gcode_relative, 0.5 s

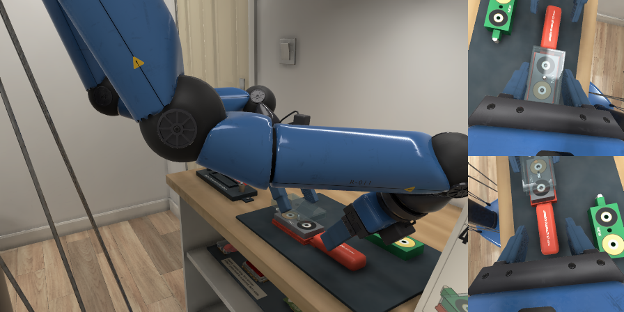R 493 -244 56, -8 67 -74, 99 12 0, 64. L 478 -120 67, 8 -62 -78, -99 -12 -1, 56. Base. Camera 123 -668 364, 36 88 -30, 92 -38 -2

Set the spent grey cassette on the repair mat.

T1 G91 G1 X-5.9 Y45.5 Z15.3 A-1.1 B-0.3 C-0.1 S64.0
T2 G91 G1 X-22.1 Y89.3 Z12.9 A0.0 B0.0 C0.0 S45.7
